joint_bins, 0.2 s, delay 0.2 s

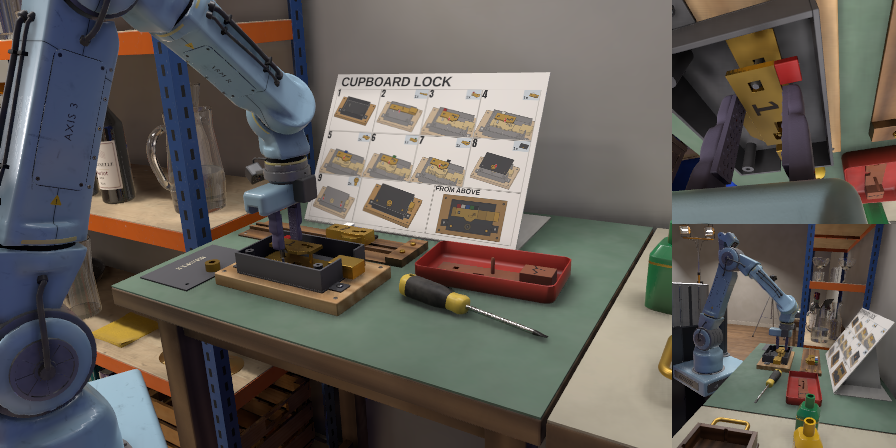R joints -15 15 9 117 -18 57 74, 436 155 63, 0 0 -100, 89 46 0, 29. Torso joints 385. Base. Camera 124 -684 375, 40 86 -32, 90 -44 -7

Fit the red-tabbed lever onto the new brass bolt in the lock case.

128 130 128 130 129 123 130 3 128 128 128 128
